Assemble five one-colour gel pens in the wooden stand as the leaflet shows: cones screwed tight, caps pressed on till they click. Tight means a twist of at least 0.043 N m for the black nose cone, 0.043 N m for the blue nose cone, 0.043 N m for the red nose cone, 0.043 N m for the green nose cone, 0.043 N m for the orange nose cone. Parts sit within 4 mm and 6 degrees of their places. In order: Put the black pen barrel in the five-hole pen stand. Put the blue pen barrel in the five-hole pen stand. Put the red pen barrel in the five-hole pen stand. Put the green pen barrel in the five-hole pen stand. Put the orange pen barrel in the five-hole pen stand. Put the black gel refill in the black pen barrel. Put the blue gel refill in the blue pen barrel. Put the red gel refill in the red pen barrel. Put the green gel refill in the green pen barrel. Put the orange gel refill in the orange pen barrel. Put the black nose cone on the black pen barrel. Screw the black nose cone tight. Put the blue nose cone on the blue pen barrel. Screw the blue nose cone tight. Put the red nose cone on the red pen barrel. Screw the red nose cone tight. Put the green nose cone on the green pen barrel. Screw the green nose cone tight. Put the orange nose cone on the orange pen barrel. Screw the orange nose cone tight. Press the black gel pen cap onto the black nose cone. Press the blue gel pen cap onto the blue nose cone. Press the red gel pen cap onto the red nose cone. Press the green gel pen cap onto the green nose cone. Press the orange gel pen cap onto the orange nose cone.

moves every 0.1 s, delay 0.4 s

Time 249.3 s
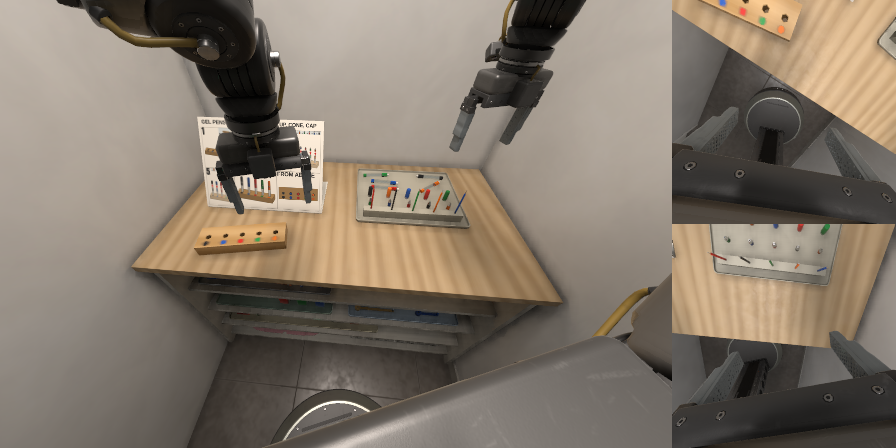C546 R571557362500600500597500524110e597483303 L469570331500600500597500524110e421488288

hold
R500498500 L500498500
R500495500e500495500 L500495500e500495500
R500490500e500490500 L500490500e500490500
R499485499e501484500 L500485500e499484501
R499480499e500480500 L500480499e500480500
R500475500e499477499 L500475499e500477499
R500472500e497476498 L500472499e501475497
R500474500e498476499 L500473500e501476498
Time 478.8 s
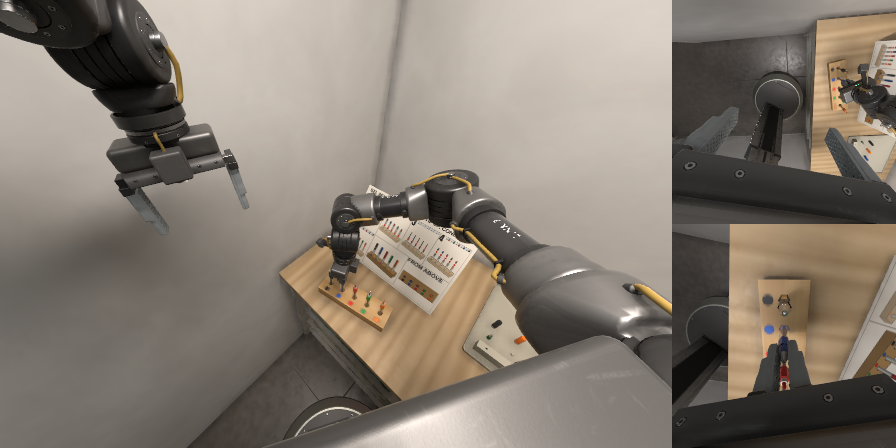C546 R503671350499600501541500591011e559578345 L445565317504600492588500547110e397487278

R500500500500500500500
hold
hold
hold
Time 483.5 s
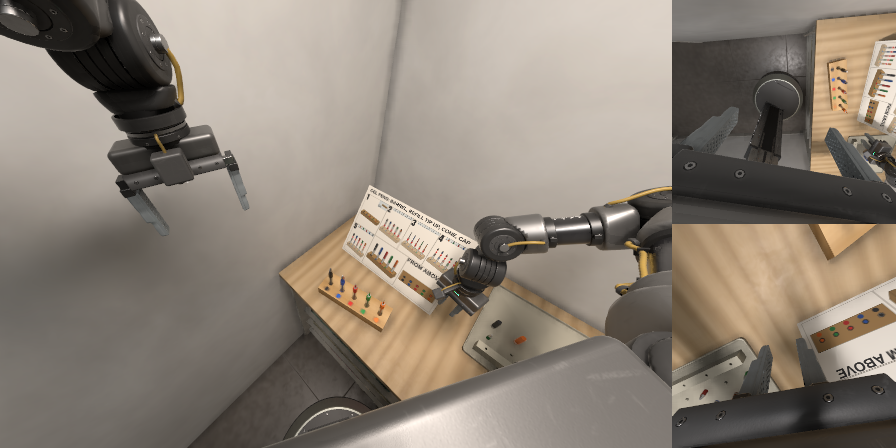C546 R584665321499600500441500581031e635563309 L445565317504600492588500547110e396487278

R544510477500480500500
R545510477501479500500
R545511476501479500500
R544512476500480500500
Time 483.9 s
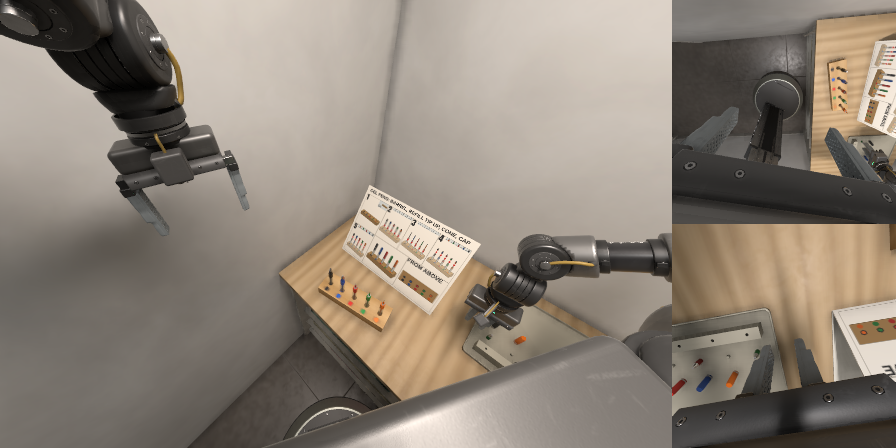C546 R600669313500600500423500564027e643562295 L445565317504600492588500547110e396487278

R544512475500479500500
R543513476500479500500
R542514475500480500500
R541516476501480500500
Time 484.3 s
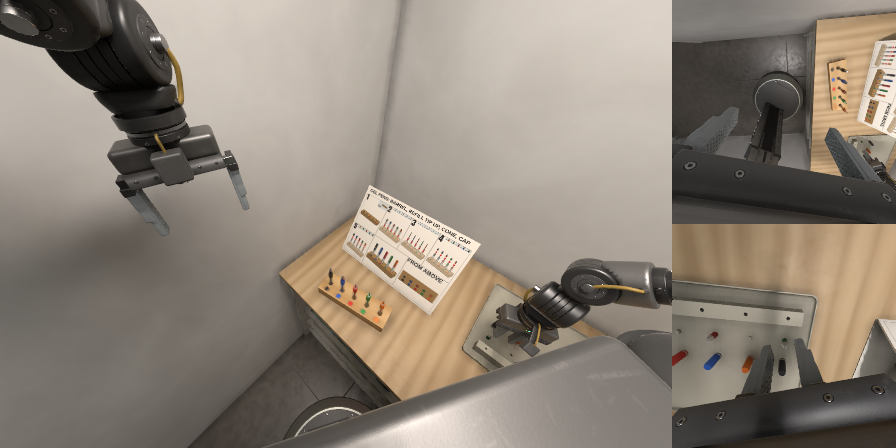C546 R620674302500600500407500536027e651558275 L445565317504600492588500547110e396487278

R537517478501480500500e501497500
R528517483500482499500e499502510
R517516489500487499500e498505513
R507511496500493500500e499505508
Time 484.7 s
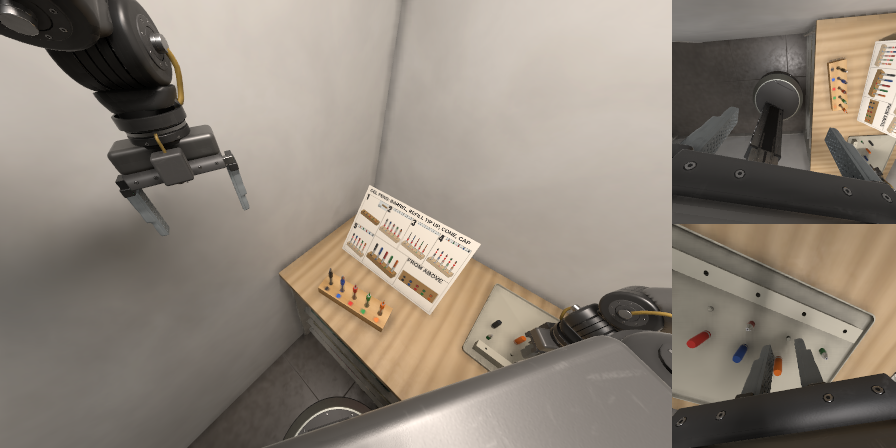C546 R637680292499600500400499508027e653555267 L445565317504600492588500547110e396487278

Re500502504
hold
hold
hold
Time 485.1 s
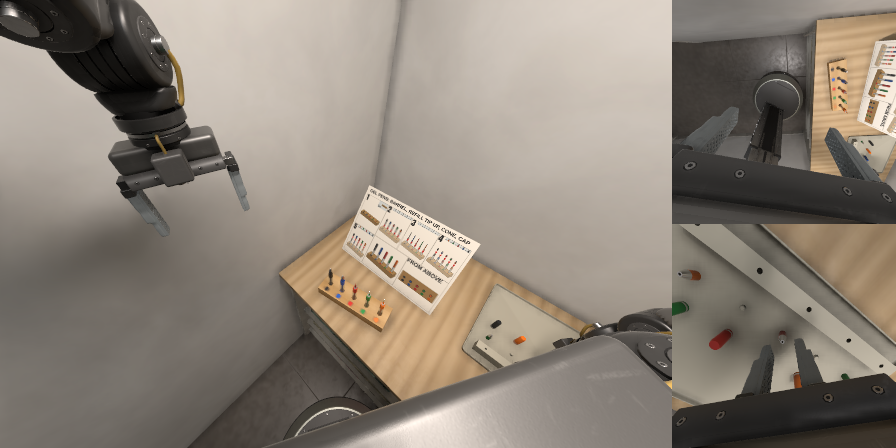C546 R646686287500600500401500489027e652556271 L445565317504600492588500547110e396487278

hold
R499508500
R499517500
R499521500
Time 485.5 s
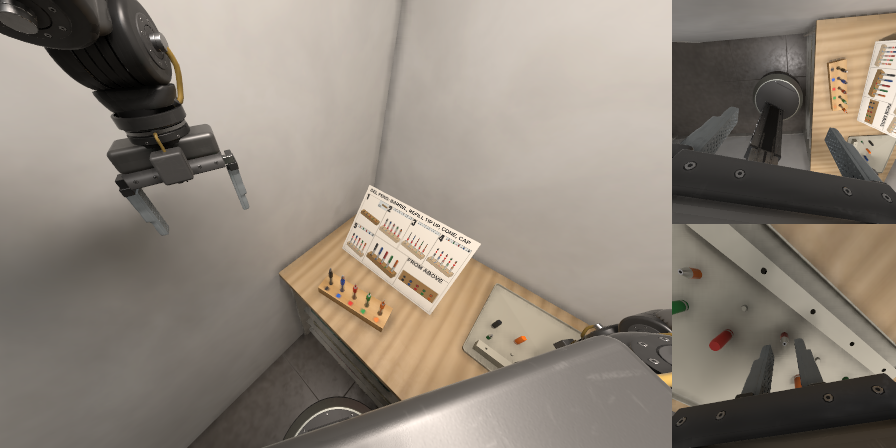C546 R646686287500600500401500489027e652556271 L445565317504600492588500547110e396487278

R500520501
R500515500
R500509500
hold
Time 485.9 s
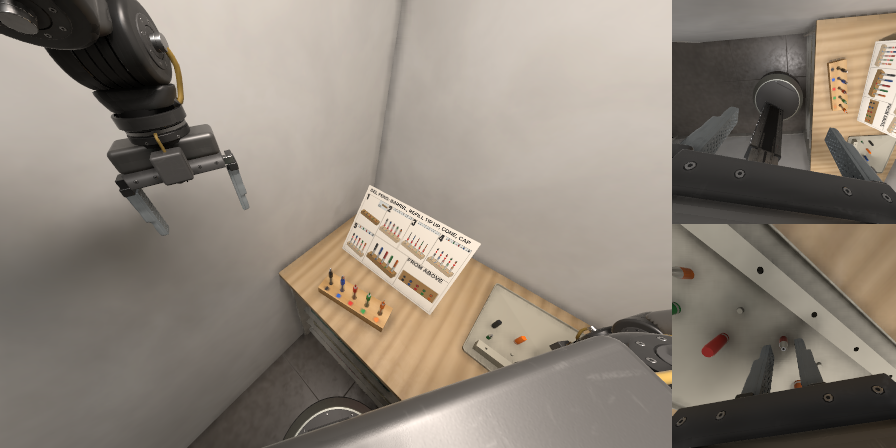C546 R646692287500600500401500489027e651560276 L445565317504600492588500547110e396487278

hold
hold
R500500500501500500481
hold
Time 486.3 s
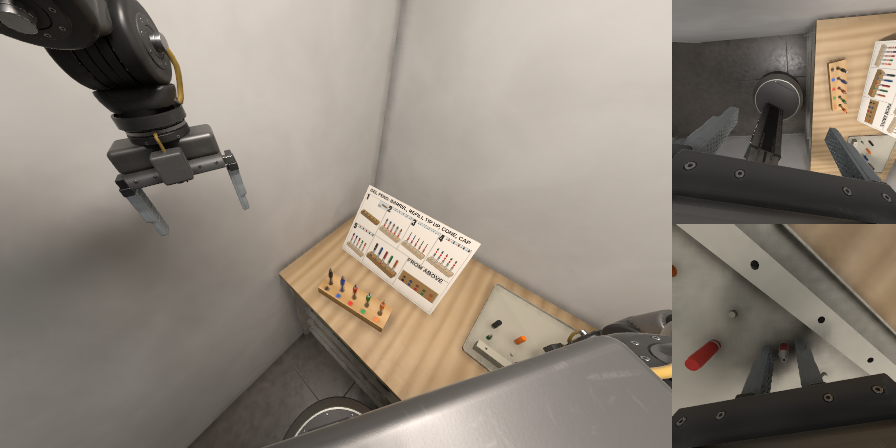C546 R646696287500600500401500489027e649564280 L445565317504600492588500547110e396487278

R500500499500500500500
hold
hold
R500500500500500500497
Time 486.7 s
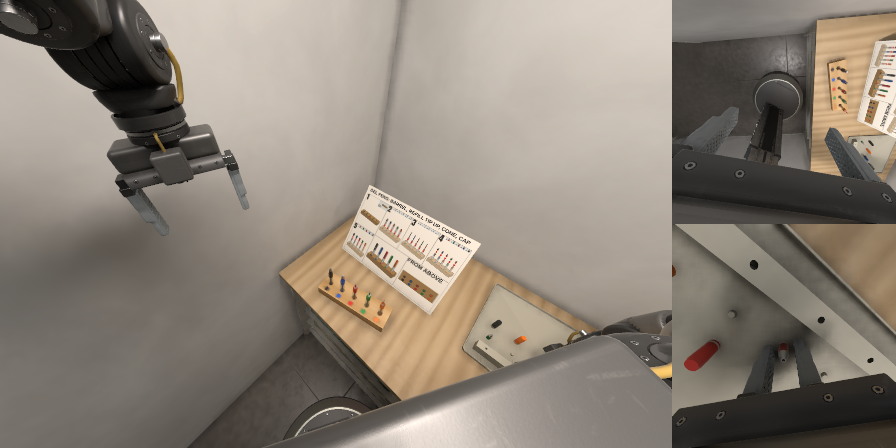C546 R646696287500600501401500489011e649564279 L445565317504600492588500547110e396487278

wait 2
R499491500
R498482501500499500500
R490475506500492500500
R478475514500485500500
R466477521500480500500
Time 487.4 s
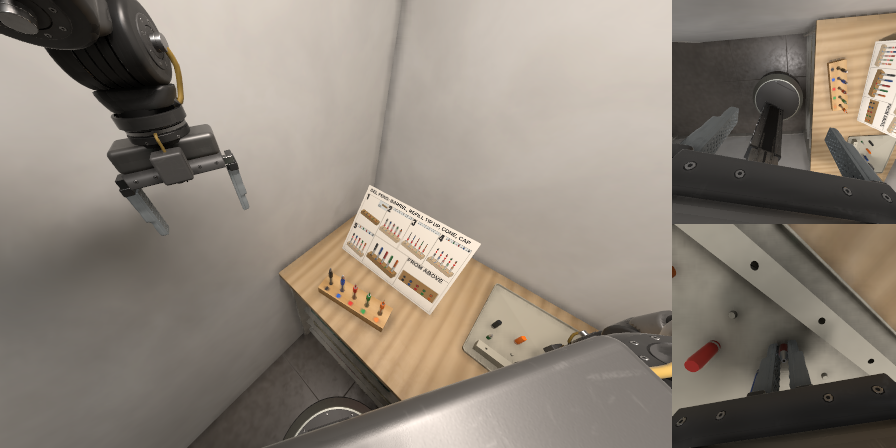C546 R646696287500600500401500489011e650563279 L445565317504600492588500547110e396487278

R458480526500477500500
R455484527499476500500
R453486528499476500500
R452487527500476500500
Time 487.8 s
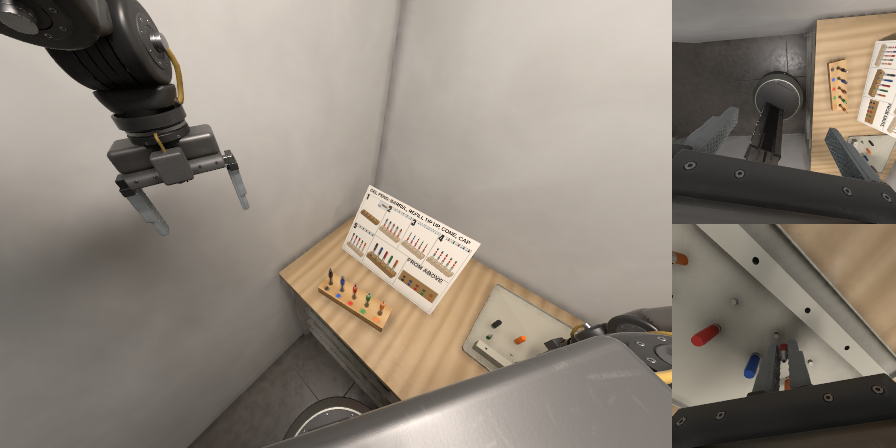C546 R640686291500600501403500475011e651557274 L445565317504600492588500547110e396487278

R452487526500476500500
R452488525500476500500
R452488525500476500500
R451488524500476500500
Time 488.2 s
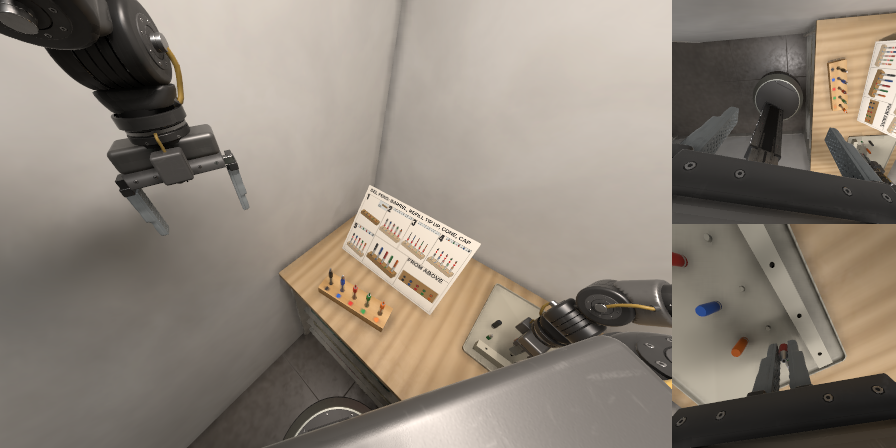C546 R621680302500600500417500444011e650560280 L445565317504600492588500547110e396487278

R450488524500475500500
R450488523499475500500
R449488522499474500500
R449488521500474500500
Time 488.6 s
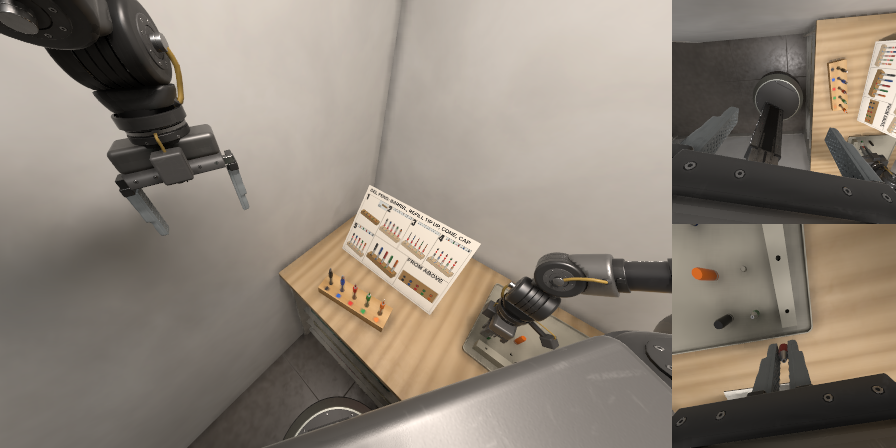C546 R602674312500600501441500420011e644566293 L445565317504600492588500547110e396487278

R448488521500474500500e459504548
R449487520500475500500
R449487519500475500500
R448488517500475500500
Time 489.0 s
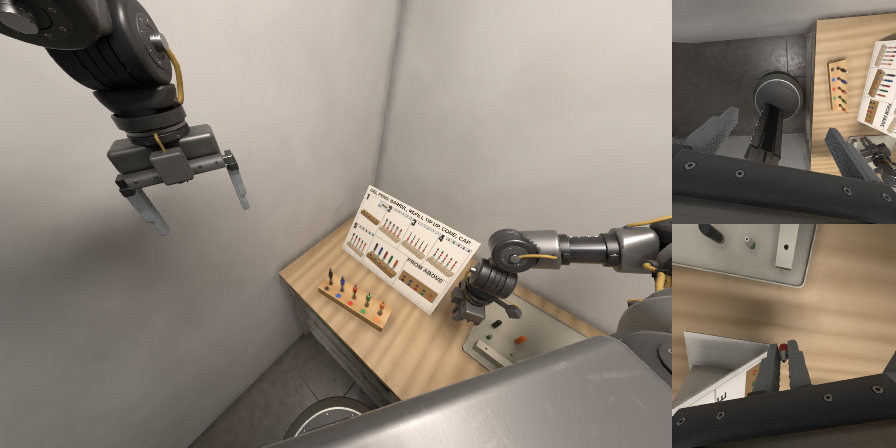C546 R584670321500600500468500405011e636570306 L445565317504600492588500547110e396487278

R447488517500475500500e446488540
R447488517500475500500e443480538
R448488516500475500500
R447489514500475500500
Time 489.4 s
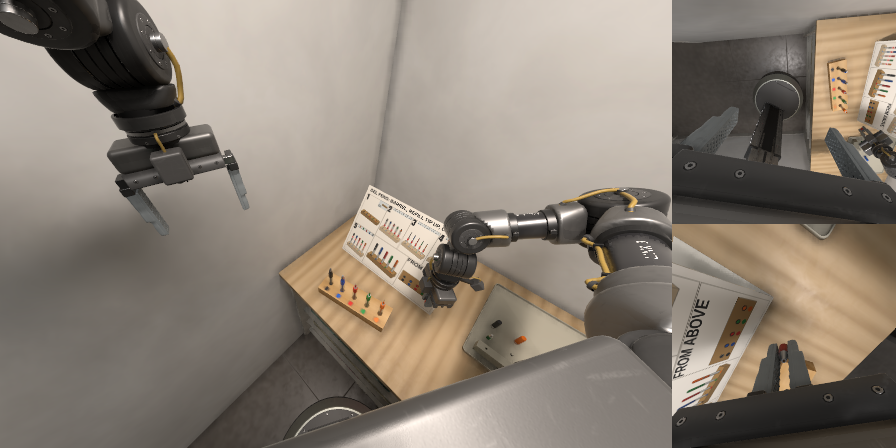C546 R561664330499600500508500400011e614572328 L445565317504600492588500547110e396487278

R447491514500475500500e443484522
R446493513500475500500e442482519
R449496513501476500500
R458503509500480501500
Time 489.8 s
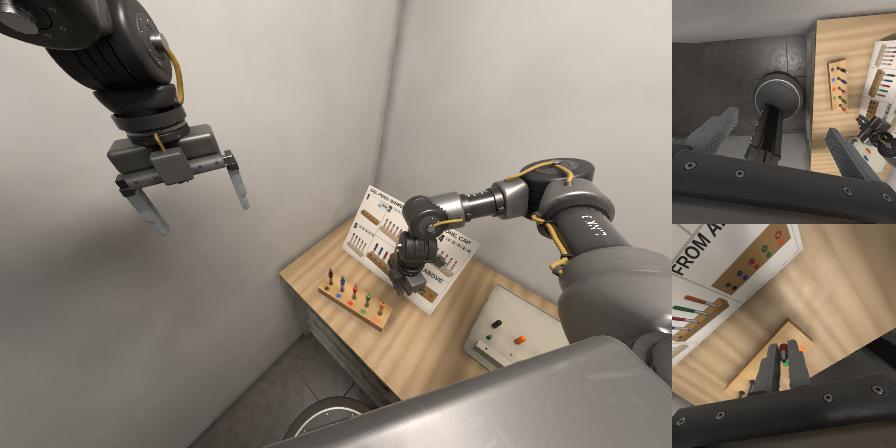C546 R540660336500600500543500410011e592566341 L445565317504600492588500547110e397487278

R471509506500485501500
R486508502500491500500
hold
hold
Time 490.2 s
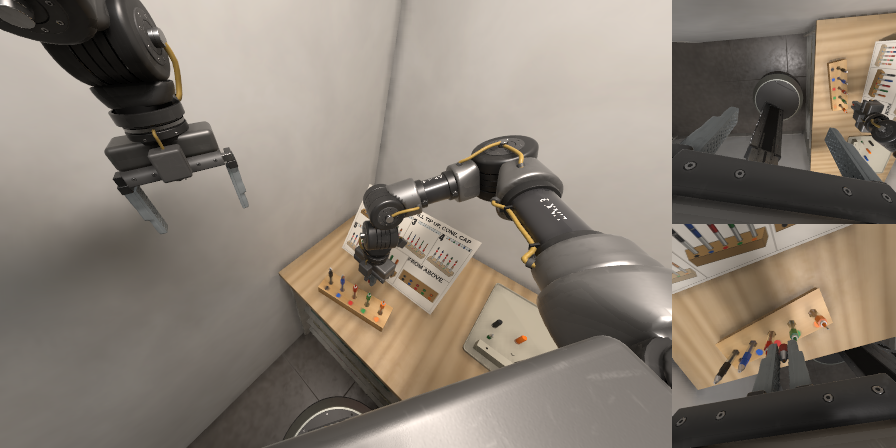C546 R521657341500600500568500427011e574560347 L445564317504600492588500547110e397486278

hold
R500500500
R500504500
R501510500
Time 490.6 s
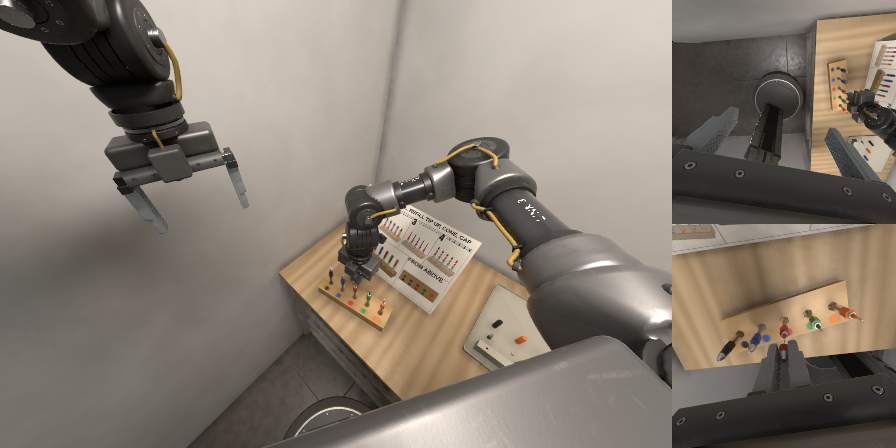C546 R513659343500600500579500438011e566562347 L445564317504600492588500547110e397486277

R501515500501500500500
R501517500
R500515500
R500511499
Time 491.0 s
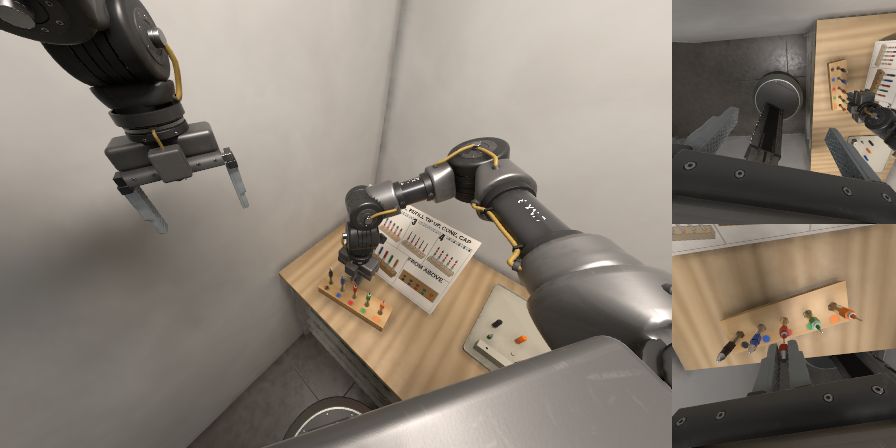C546 R513660343500600500578500438011e566563347 L445564317504600492588500547110e397486278

R500506500
R500505500
R500504500
hold
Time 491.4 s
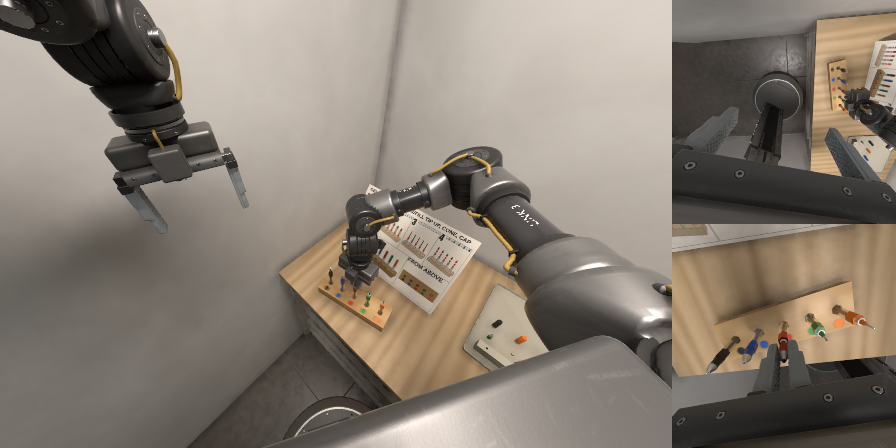C546 R513666343500600501578500438011e565568347 L445564317504600492588500547110e397486278

hold
R500501500500523500500
R500501500500546500500
R501501500500557500500
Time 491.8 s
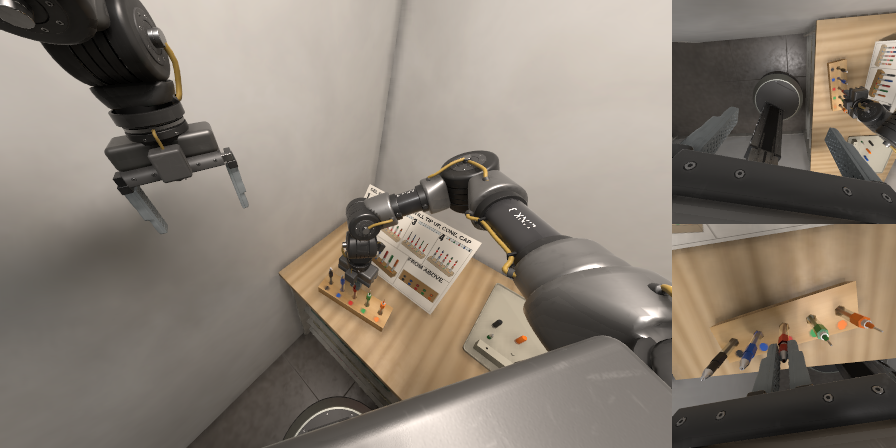C546 R513668343500600501578500438011e565569347 L445564317504600492588500547110e397486278

R501501500500559500500
R500501500500559500500
R500501500500558500500e501506498
R500501500500559500500e499497500
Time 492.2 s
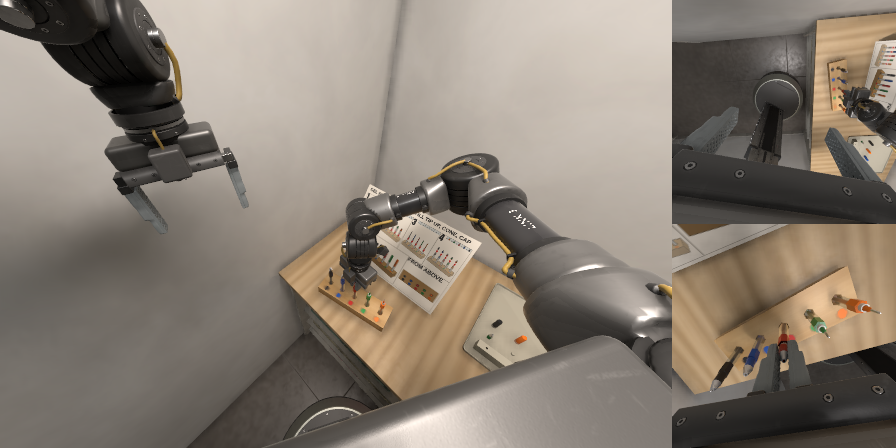C546 R513668343500600500548500413011e567572346 L445564317504600492588500547110e397486278

R500501500500559500500
R500501499500559500500e499500500
R500501499500558500500e499500500
R500501499499558500500
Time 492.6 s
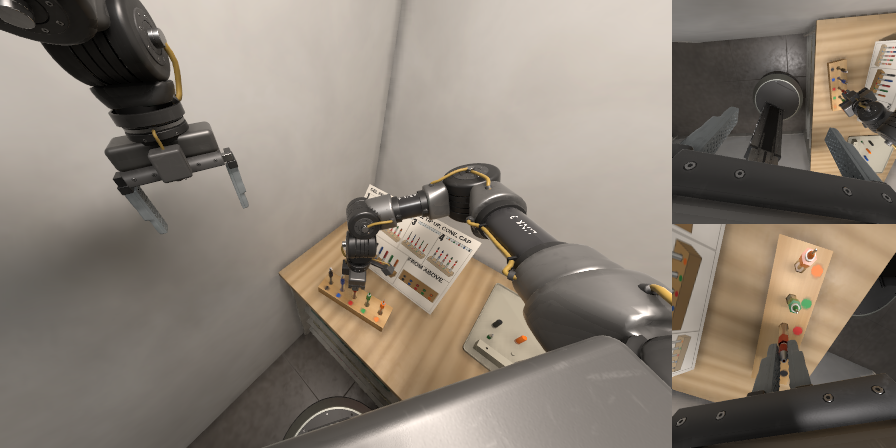C546 R513669343500600500479500402011e568575345 L445564317504600492588500547110e397486278

R500501500499557500500e500501500
R500501500500558500500e500497501
R500501499500558500500
R499501499500558500500e501503499
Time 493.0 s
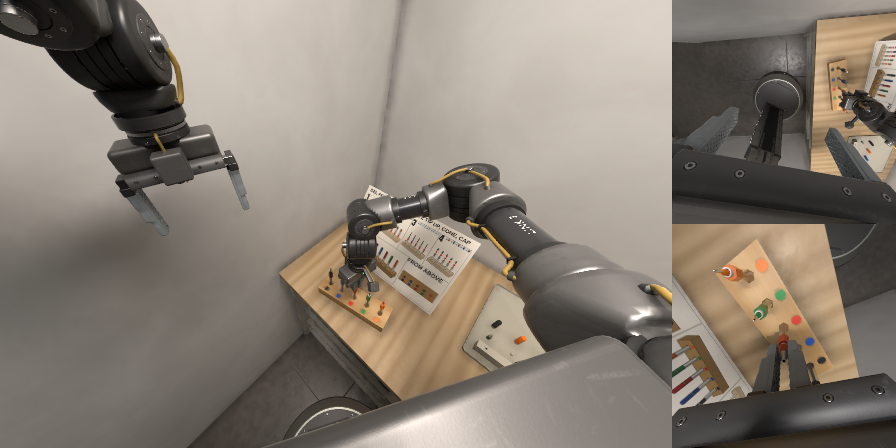C546 R513669343500600500409500459011e568575345 L445565317504600492588500547110e396487278

R500501500500558500500e500500500
R500501500500558500500
R500501499499557501500e501500500
R500501500499557500500e500499500
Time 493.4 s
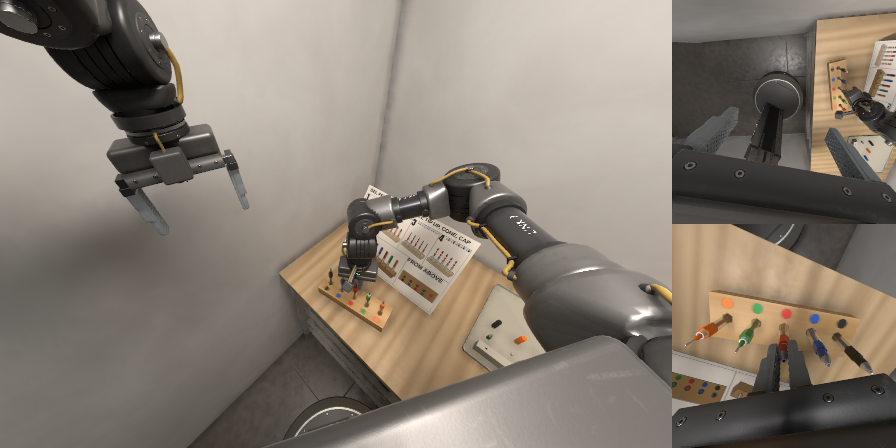C546 R513669343500600500408500538011e568575345 L445565317504600492588500547110e396487278

R500501500500558500500
R499501500500558500500e499501500
R500501500500558500500e500497501
R500501500500559501500
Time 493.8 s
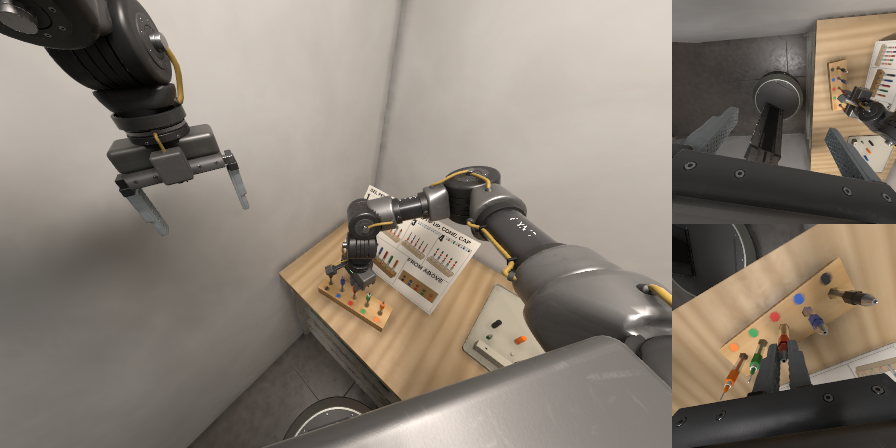C546 R513669343499600500464500593011e568575345 L445565317504600492588500547110e396487278

R500501500500554501500e502503499
R500501500500536500500
hold
hold
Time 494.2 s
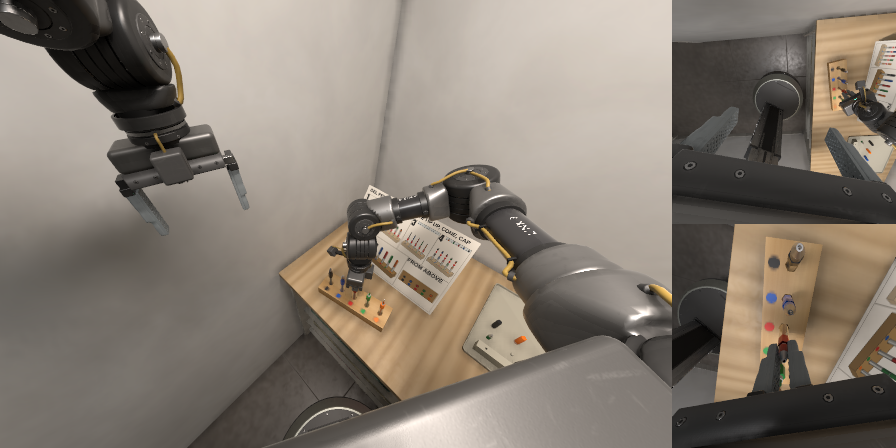C546 R513669343500600500544500590011e568576345 L445565317504600492588500547110e396487278

hold
R500501500500500500515
R500501500500500500508
hold
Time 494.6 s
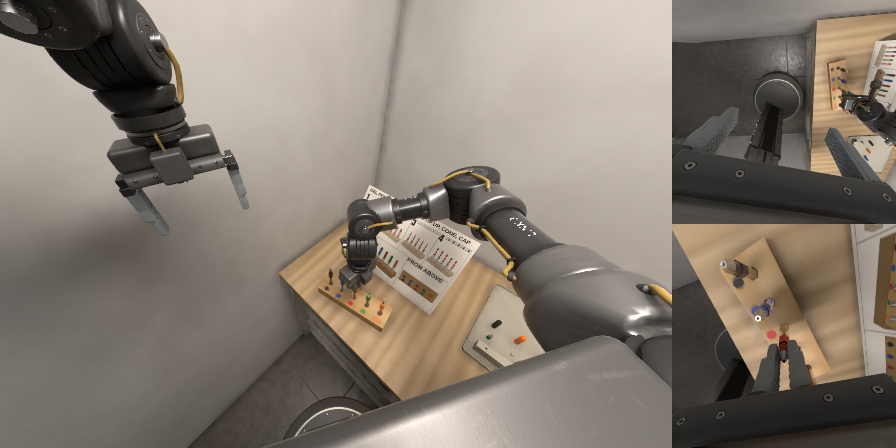C546 R513669343500600501577500564011e568576345 L445565317504600492588500547110e396487278

hold
R500499500500487500500
R500499500500465500500
R500499500500449500500e497491502
R499500499500442500500
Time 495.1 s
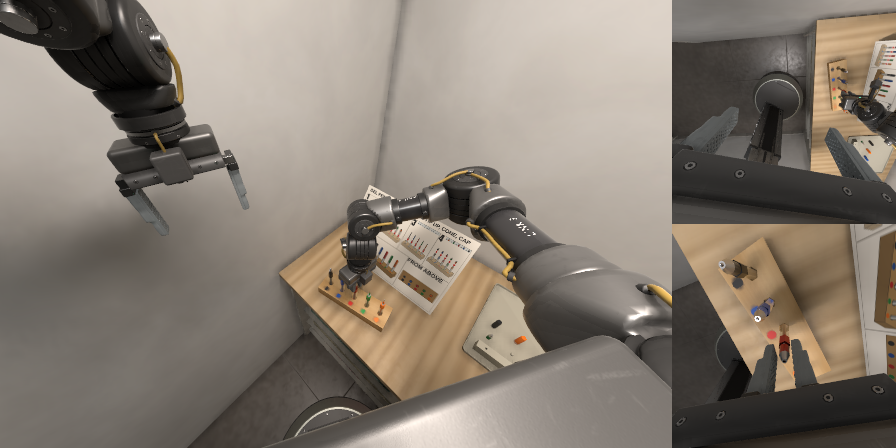C546 R513670343500600501577500564019e568576345 L445565317504600492588500547110e396487278

R499500500500441500500e495488503
R500500500500442500500
R500499500500442500500
R500499499500442500500e495489502
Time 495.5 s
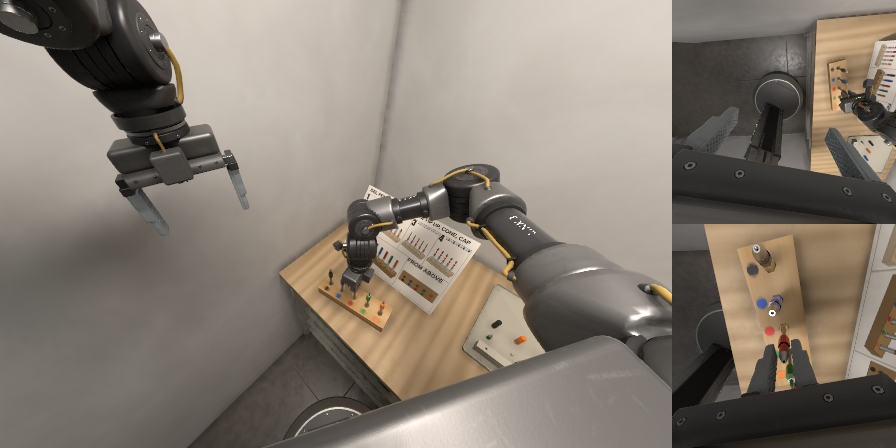C546 R513670343500600500537500593019e567573346 L445565317504600492588500547110e396487278

R500500499500442500500
R500500500500442500500e493488502
R500500500500442500500
R500499501500442500500
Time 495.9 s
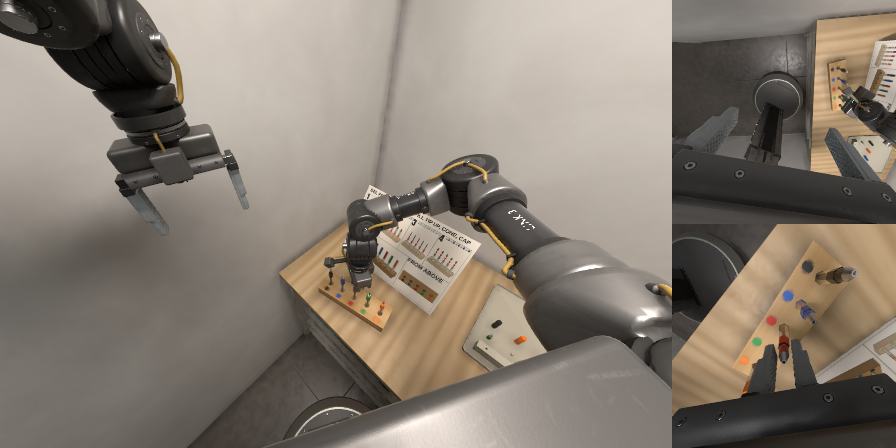C546 R513670343500600500456500590019e565569347 L445565317504600492588500547110e396487278

R501500500500442500500e492486502
R501500500500442500500e494491501
R500500499500442500500e496498500
R500499500500442500500
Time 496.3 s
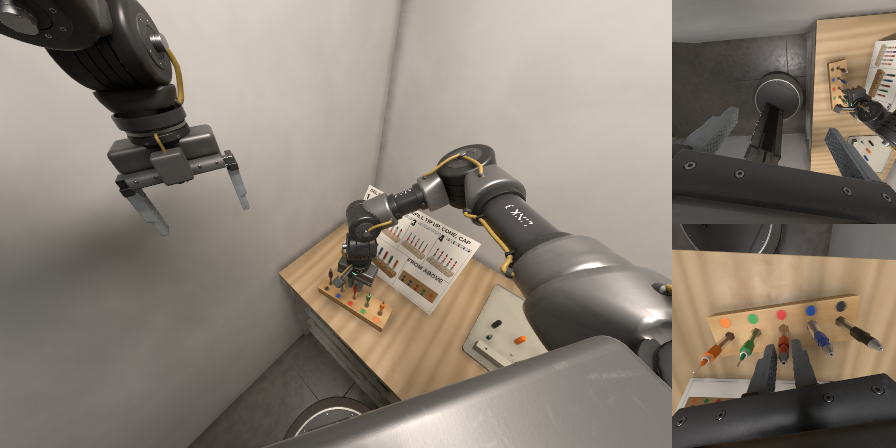C546 R513670343500600500405500530019e562565347 L445565317504600492588500547110e396487278

R500500500500441500500e500501500
R500500501500441500500
R500500500500442500500e502502500
R500499500500442500500
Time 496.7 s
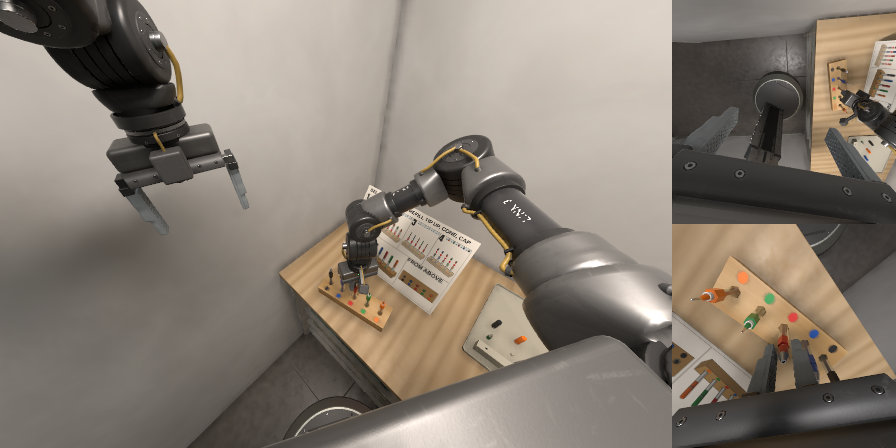C546 R513670343500600500408500461019e561562348 L445565317504600492588500547110e396487278

R500500499500442500500e502500500
R500500500500442500500e502501500
R500500500500442500500
R500500500500441500500e502501500
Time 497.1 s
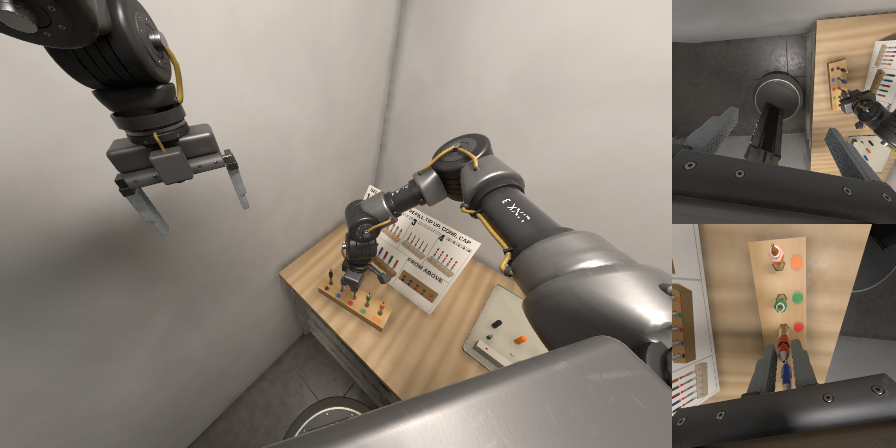C546 R513669343500600500477500403019e560561348 L445565317504600492588500547110e396487278

R500500500500454500500
R501501499500476500500
hold
hold
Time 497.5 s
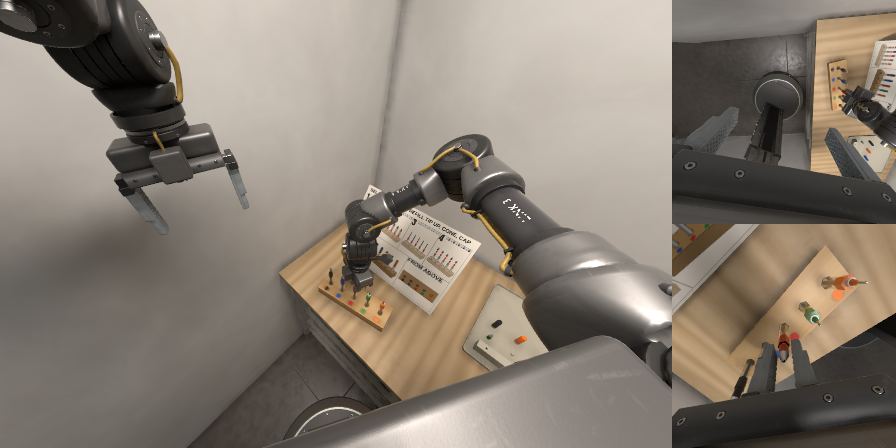C546 R513669343500600501555500417019e560561348 L445565317504600492588500547110e396486278

R500499500500501500489
hold
hold
hold
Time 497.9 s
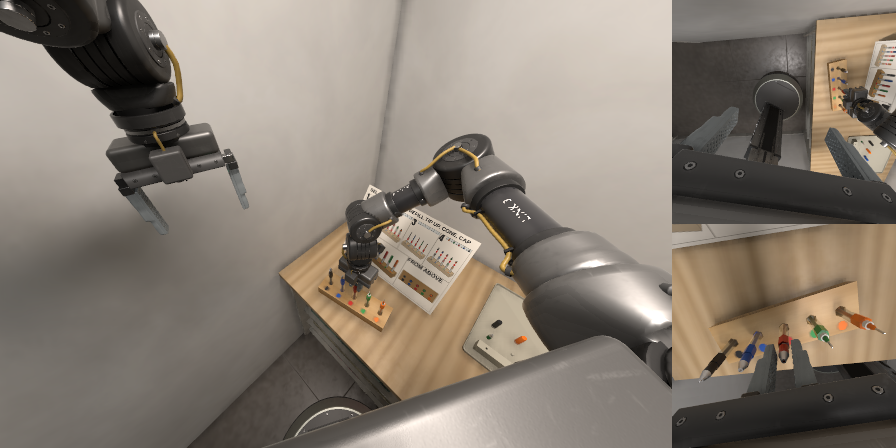C546 R513669343500600501579500438019e560561348 L445565317504600492588500547110e396487278

R500500500500512500500
R500500500500534500497
R500500500500551500500
R500501500500557500500
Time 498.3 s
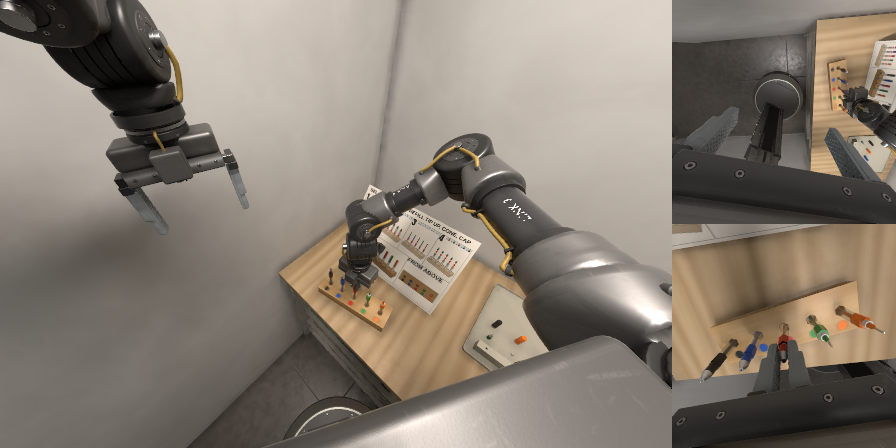C546 R513669343500600501578500438011e560561348 L445565317504600492588500547110e396487278

R500501500500558500500
R500500500500558500500
R500500499500558500500
R500500499500559500500
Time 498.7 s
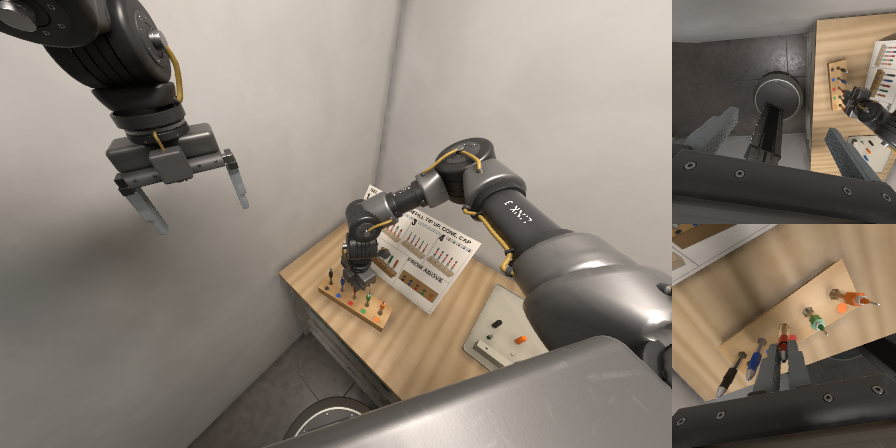C546 R513669343500600500538500408011e563565347 L445565317504600492588500547110e396487278

R500500499500558500500
R500501500500558500500
R500501499500558500500e503508498
R500501499500558500500
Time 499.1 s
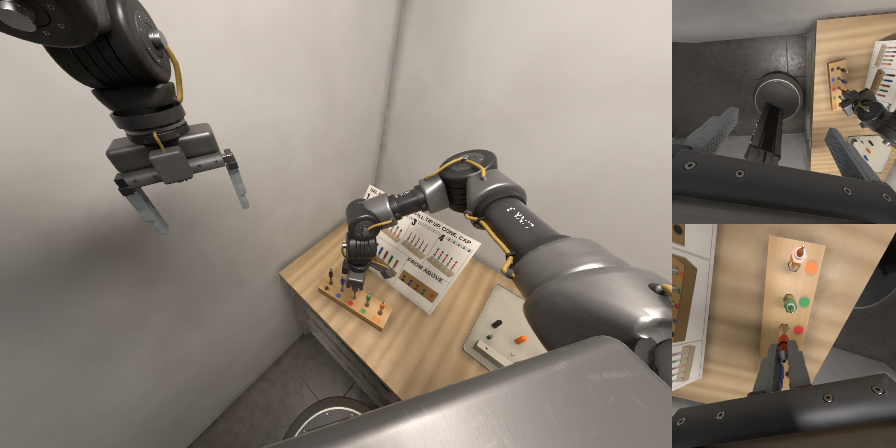C546 R513669343500600500459500409011e566570346 L445565317504600492588500547110e396487278

R499500499500558500500
R500500500500559500500e502503499
R500500500500558500500e500499500
R500500500500557500500
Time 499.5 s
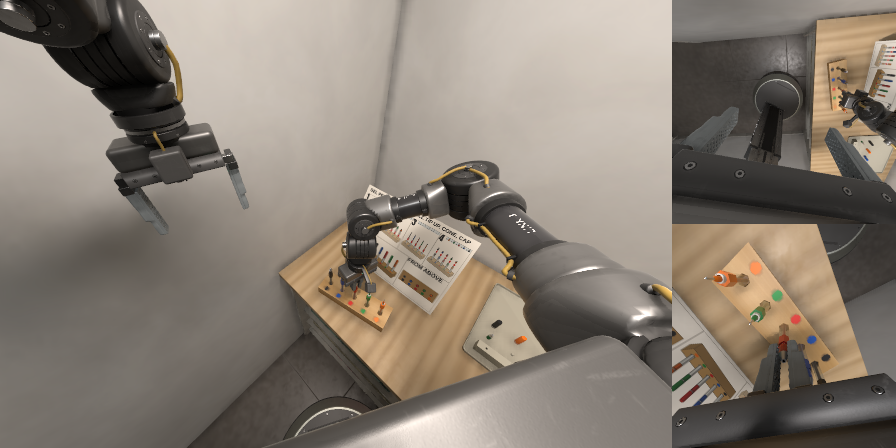C546 R513669343500600500409500459011e567573346 L445565317504600492588500547110e396487278

R499500499500557500500e500500500
R500500500500558500500e500497501
R500500500500558501500
R500500500500558501500e501500500
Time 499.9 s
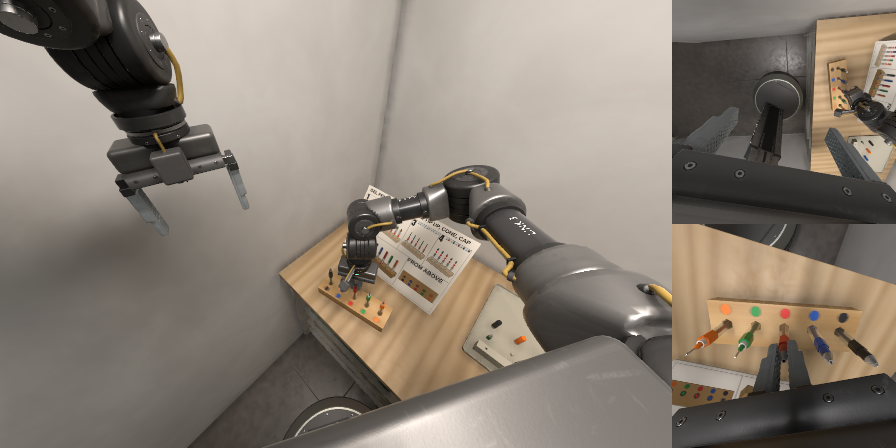C546 R513670343500600500412500548011e568576345 L445565317504600492588500547110e396487278

R500500500500558500500
R499500500500557500500e499503499
R499501500500559500500e499500500
R500500500500558500500e499497501
